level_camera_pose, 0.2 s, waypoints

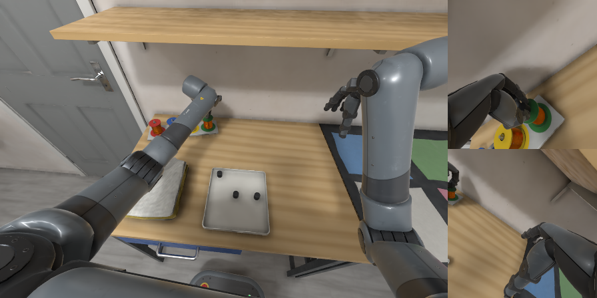R 325 309 384, 0 100 0, 15 0 99, 96, tips 17 -13 122, 29 106 123, 6 107 125, -18 107 121. L -80 504 668, 0 100 1, -7 1 -100, 12, tips 16 -32 123, 25 -60 125, 6 -61 124, -14 -43 56. Base. Head 9 49. Camera 1401, 0 75 66, 100 0 0
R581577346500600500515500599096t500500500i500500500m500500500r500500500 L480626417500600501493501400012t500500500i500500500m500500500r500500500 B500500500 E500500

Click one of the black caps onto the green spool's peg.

L479626417500600500493500400001t505473489i499517494m500513494 E501500
